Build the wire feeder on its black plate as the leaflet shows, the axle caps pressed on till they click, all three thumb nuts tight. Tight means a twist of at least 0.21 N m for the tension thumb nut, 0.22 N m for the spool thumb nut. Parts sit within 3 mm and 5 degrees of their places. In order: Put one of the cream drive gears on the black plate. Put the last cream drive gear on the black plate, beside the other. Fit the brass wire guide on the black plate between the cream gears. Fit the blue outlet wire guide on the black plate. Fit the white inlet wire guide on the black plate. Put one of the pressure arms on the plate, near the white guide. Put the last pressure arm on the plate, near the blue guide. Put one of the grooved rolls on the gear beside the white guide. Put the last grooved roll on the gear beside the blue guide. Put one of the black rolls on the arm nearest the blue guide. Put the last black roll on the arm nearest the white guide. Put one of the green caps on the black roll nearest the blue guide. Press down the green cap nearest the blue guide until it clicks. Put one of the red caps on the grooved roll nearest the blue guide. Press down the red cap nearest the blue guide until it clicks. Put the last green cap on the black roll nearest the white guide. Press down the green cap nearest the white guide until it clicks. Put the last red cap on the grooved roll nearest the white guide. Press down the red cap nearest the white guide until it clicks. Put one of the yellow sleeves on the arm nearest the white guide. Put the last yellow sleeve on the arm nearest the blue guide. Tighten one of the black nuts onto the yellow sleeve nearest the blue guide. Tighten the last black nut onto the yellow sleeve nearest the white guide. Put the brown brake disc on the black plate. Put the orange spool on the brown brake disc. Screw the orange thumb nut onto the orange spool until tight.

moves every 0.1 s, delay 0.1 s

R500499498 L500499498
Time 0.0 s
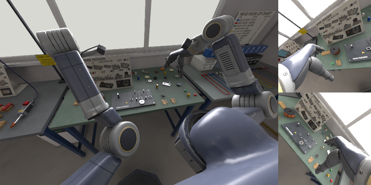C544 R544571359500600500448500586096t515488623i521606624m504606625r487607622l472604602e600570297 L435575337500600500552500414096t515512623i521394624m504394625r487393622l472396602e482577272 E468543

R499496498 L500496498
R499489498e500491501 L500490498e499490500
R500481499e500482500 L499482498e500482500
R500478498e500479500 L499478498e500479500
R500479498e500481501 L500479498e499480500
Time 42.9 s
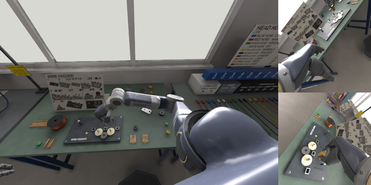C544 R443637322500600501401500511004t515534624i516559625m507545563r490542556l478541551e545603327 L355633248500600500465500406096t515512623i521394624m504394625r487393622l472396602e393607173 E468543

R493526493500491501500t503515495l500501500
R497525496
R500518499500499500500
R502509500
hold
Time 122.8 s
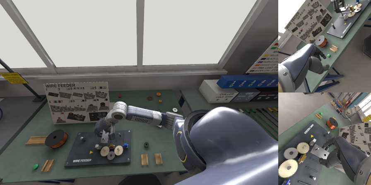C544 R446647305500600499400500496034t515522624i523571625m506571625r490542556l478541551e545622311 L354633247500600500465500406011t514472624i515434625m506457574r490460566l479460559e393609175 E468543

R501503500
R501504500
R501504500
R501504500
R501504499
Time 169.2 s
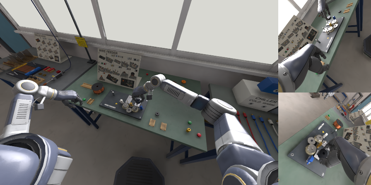C549 R494644347501600500403501525019t515524624i516570625m506545563r490543556l478541551e581593293 L397631329500600500416500446011t514472624i515434625m506457574r490460566l479460559e384607247 E506549

R499508499
R501502499500500500500
hold
hold
hold
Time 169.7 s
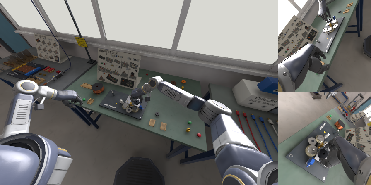C549 R492647347500600500403500524019t515524624i516570625m506545563r490543556l478541551e578595294 L397631329500600500416500446011t514472624i515434625m506457574r490460566l479460559e384607247 E506549

R502500499
hold
R502502498
R501504498
R501504499
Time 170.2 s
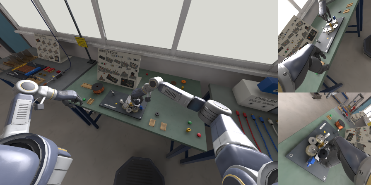C549 R493648347500600500403500524019t515524624i516570625m506545563r490543556l478541551e578595294 L397631329500600500416500446011t514472624i515434625m506457574r490460566l479460559e384607247 E506549

R500504499
R500504499
R501504499
R501504499
R501505499
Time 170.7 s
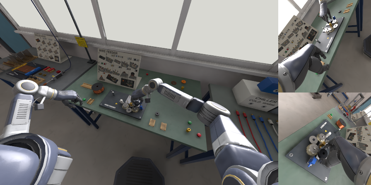C549 R493651347500600500403500524019t515524624i516570625m506545563r490543556l478541551e577597293 L397631329500600500416500446011t514472624i515434625m506457574r490460566l479460559e384607247 E506549

R501504499
R501504499t501515496i502485496e499499501
R501504498t500505499i500495499
R501504499t500499500i500501500
R501502499t500498500i500502500
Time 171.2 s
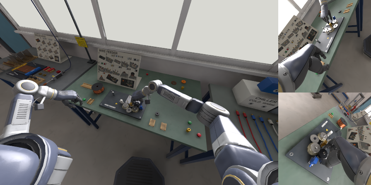C549 R493654347500600500403500524020t515523624i516571625m506545563r490543556l478541551e577597293 L397631329500600500416500446011t514472624i515434625m506457574r490460566l479460559e384607247 E506549

Rt500497500i500503500
Rt500496500i500504500
Rt500495500i500504500m500499505r500498504l500499501
Rm500499506r500499503l501498505
Rt500498500m500500506r500498507l500499504
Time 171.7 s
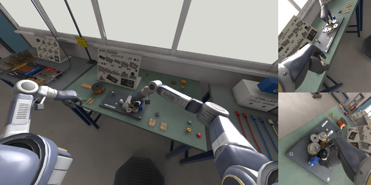C549 R493654347500600500403500524028t515517624i515576625m506544565r490542558l478541552e577598293 L397631329500600500416500446011t514472624i515434625m506457574r490460566l479460559e384607247 E506549

Rm500500506r500500504l500499503
R501499498m500500505r500500504l500500502
Rm500499504r500500502
Rr500500502l501500502
Rr500500502
Rr500500502l500500502
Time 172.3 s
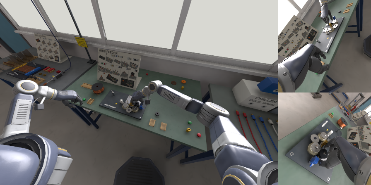C549 R493654347500600500403500524029t515516624i515577625m506543574r490541564l479540557e577598293 L397631329500600500416500446011t514472624i515434625m506457574r490460566l479460559e384607247 E506549

R501493499r500499501l500500502
R501480499r500499501
R506470502500502500500
R515466508500505500500e511483503
R526473516500509500500t500498500i500502500e514485500
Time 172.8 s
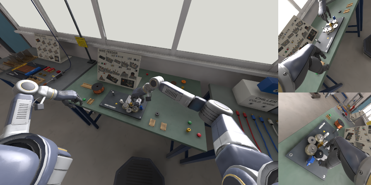C549 R495645348500600500403500526029t515516624i515577625m506543574r490540566l478539560e579595293 L397631329500600500416500446011t514472624i515434625m506457574r490460566l479460559e384607247 E506549

R536488523500514500500e516492495
R541498526500516500500e515497493
R542500527500516500500e513499493
R542500527500516500500e511498494
R542500527500516500500e509497495
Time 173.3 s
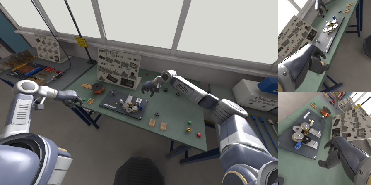C549 R515640362500600500414500551032t515514624i515579625m506543574r490540566l478539560e587591291 L397631329500600500416500446011t514472624i515434625m506457574r490460566l479460559e384607247 E506549

R542500527500517500500e507497496
R542500526501517500500e505497498
R543500526501516500500e503496500
R542500527500516500500e500495502
R542501527500516500500e497494505
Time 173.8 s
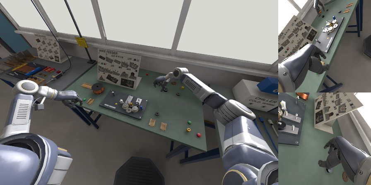C549 R539641377500600500435500576032t515514624i515579625m506543574r490540566l478539560e591589289 L397631329500600500416500446011t514472624i515434625m506457574r490460566l479460559e384607247 E506549

R541502526501516499500
R536507523501515499500
R529514518500512500500
R519518511500507500500
R509518504501503500500
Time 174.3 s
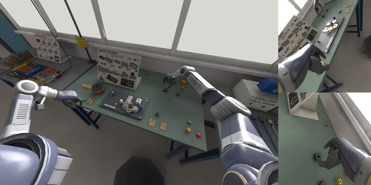C549 R558646390500600499457500590032t515514624i515579625m506543574r490540566l478539560e588587292 L397631329500600500416500446011t514472624i515434625m506457574r490460566l479460559e384607247 E506549

R502512500
R501504499
hold
hold
R500510498
R500521498500500499500
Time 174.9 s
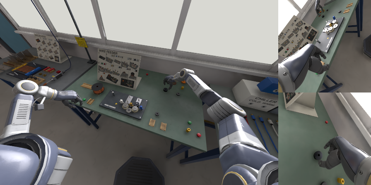C549 R559650391500600500458500591032t515514624i515579625m506543574r490540566l478539560e586590292 L397631329500600500416500446011t514472624i515434625m506457574r490460566l479460559e384607247 E506549

R499522499
R500516499500500500500t500505500i500496500
R500510498t500513500i500489500
R500504498i500489500
Rt500501500i500498500
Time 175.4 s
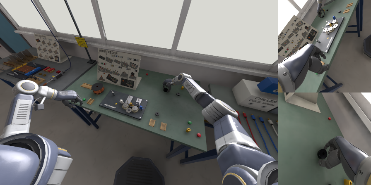C549 R559660391500600500458500591025t515519624i515575625m506543574r490540566l478539560e581594292 L397631329500600500416500446011t514472624i515434625m506457574r490460566l479460559e384607247 E506549

Rt501504499i501496499m500500499r500500499l501500499
Rt501512497i502488497m500500497r500500497l501500497
Rt501520495i502481495
Rm500500497r500500497
Rt502520495i502480495m500500497r500500497l500500498
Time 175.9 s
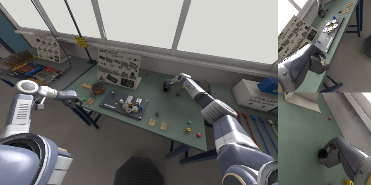C549 R559660391500600500458500591020t515523624i516571625m507543572r490540564l479539558e581594293 L397631329500600500416500446011t514472624i515434625m506457574r490460566l479460559e384607247 E506549

R501497498t502520495m500500497l500500498
R501486498m500500497r500500497l500501498
R499472498m500500497r500500497l501501498e511486501
R493460496500498500500
R486456492500495500500m500500497r500501497l500501498
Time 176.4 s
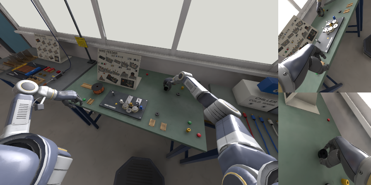C549 R559654391501600500458500591019t515523624i516570625m507543567r490540560l479540554e584591292 L397631328500600500416500446011t514472624i515434625m506457574r490460566l479460559e384607247 E506549

R473466486500491500500
R461481481500488500500
R455492478500486501500m500501499r499501499l500501498e499499502
R453497478499486501500
R453499478500486500500
